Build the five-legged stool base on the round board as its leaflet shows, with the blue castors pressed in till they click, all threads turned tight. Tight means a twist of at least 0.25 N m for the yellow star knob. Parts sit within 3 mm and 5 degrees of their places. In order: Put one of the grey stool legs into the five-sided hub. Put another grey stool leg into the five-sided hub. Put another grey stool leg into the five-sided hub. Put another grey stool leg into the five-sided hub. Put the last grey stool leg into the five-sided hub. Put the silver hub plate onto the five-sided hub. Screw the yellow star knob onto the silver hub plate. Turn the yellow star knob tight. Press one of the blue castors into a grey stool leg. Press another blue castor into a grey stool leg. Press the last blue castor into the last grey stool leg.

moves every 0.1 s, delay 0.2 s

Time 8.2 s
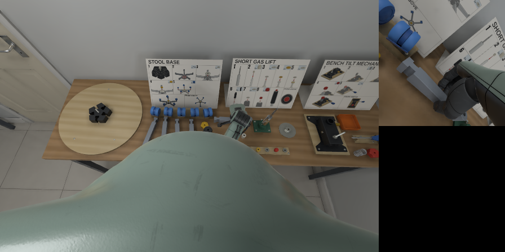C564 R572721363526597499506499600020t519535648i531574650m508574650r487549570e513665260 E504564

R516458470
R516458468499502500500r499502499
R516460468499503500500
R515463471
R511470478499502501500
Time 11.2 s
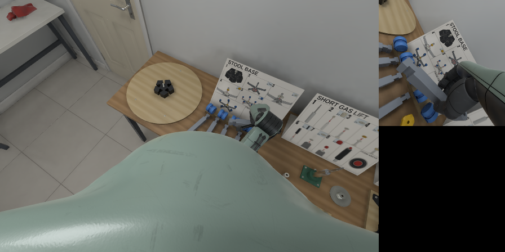C564 R584690340526597497512500599020t519535648i531573650m508574650r486552568e514665255 E504564

B500500568
B500500567
B500500564
B500500561
B500500559
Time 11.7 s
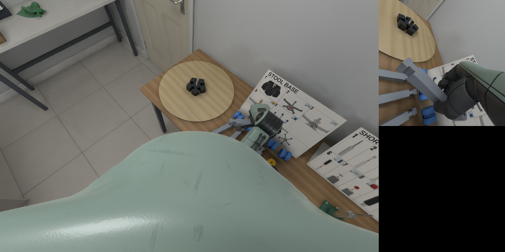C564 R584690340526597497512500599020t519535648i531573650m508574650r486552568e514665255 E504564

B500500556
B500500552
B500500548
Rt505530489i497483493 B500500543
B500500538
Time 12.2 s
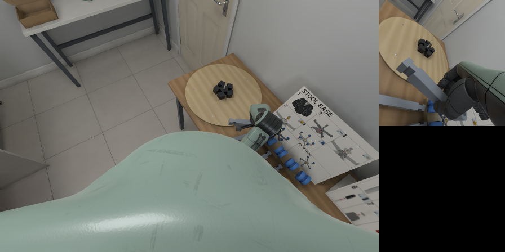C564 R584690340526597497512500599020t519535648i531573650m508574650r486552568e514665255 E504564

B500500533
B500500527
B500500521
R501499499 B500500515
B500500509
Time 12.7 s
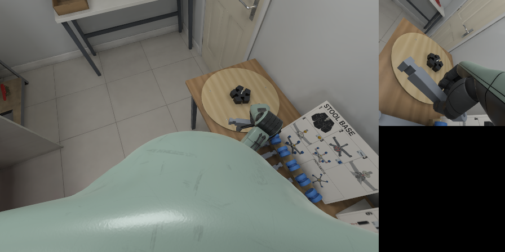C564 R584690340526597497512500599020t520535648i530574650m508574649r486552568e514665255 E504564

B501500504
B507500501
B516500500
B527500499
B537500500
